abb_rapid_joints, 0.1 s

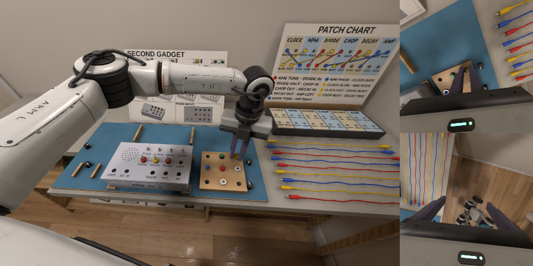R joints 164 79 -128 117 -62 115 -70, 300 -386 254, 0 0 -100, -94 -33 0, 128. L joints 93 9 -97 78 -85 85 -112, 487 1 40, 0 0 -100, -2 -100 0, 16. Torso joints 305. Base. Camera 148 24 457, 68 21 -70, 30 -95 0
T_ROB_R: MoveAbsJ [163.5,79.2,-127.9,116.8,-62.5,115.2,-69.6], vmax, fine, tool0;
T_ROB_R: g_MoveTo 128.0;
T_ROB_L: MoveAbsJ [93.4,9.4,-96.7,78.3,-85.4,84.6,-112.5], vmax, fine, tool0;
T_ROB_L: g_MoveTo 16.4;
Set_torso [304.9];
Set_base [0.0,0.0,0.0];

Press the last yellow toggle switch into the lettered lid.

T_ROB_L: MoveAbsJ [94.1,9.5,-96.2,78.4,-84.8,85.4,-112.5], vmax, fine, tool0;
T_ROB_L: g_MoveTo 0.4;
Set_base [-0.1,0.0,0.0];
